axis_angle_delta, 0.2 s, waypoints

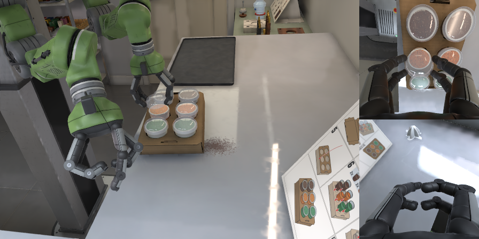R 411 -529 180, 35 -61 -71, -87 -50 0, 0, tips 0 0 147, 18 11 108, -18 11 108, -18 -11 108. L 375 -124 103, 7 1 -100, 99 9 7, 50, tips 18 34 146, 18 -33 146, -18 -33 146, -18 34 146. Base. Camera 618 -856 545, -20 80 -56, 98 17 -9

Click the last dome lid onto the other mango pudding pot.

right position: -0.1 0.1 0.1; rotation: 0.05 -0.68 0.73 0.5; thumb: -0.1 -0.1 0.1; index: 0.0 0.0 0.0; middle: 0.0 0.0 0.0; ring: 0.0 0.0 0.0
left position: -0.5 0.0 -2.1; rotation: 0.08 -1.00 0.00 5.8; gripper: 3.6; thumb: 0.0 -0.3 -0.1; index: 0.1 0.4 -0.1; middle: 0.1 0.6 -0.1; ring: 0.1 -0.5 -0.1
base: 0.0 0.0 0.0
